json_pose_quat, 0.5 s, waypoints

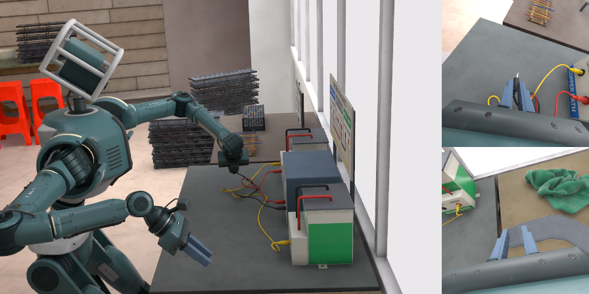R 422 -421 951, 71 1 -70, 0 -100 0, 26. L 458 386 875, -5 70 -71, 100 8 2, 11. Base. Camera 571 -1661 1638, -7 95 -31, 100 6 -6
{"right": {"position": [0.422, -0.421, 0.951], "rotation": [0.002, -0.923, -0.002, -0.384], "gripper": 0.026}, "left": {"position": [0.458, 0.386, 0.875], "rotation": [0.275, -0.624, -0.683, -0.263], "gripper": 0.011}, "base": [0.000, 0.000, 0.000]}

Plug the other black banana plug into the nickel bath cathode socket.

{"left": {"position": [0.478, 0.194, 0.887], "rotation": [0.191, -0.792, -0.475, -0.332], "gripper": 0.000}}
